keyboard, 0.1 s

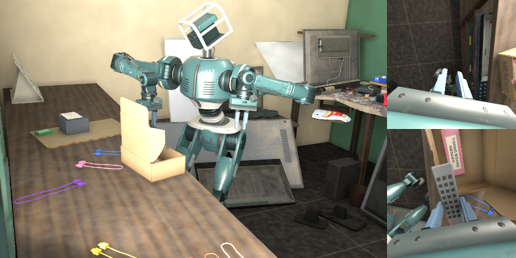R -178 569 1750, -1 100 1, -77 0 -63, 39. L 217 539 1687, -7 99 -12, -99 -8 -11, 22. Base. Camera 1516, 1 31 95, 100 -3 0

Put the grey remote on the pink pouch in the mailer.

R> d9 f3 s23 x3
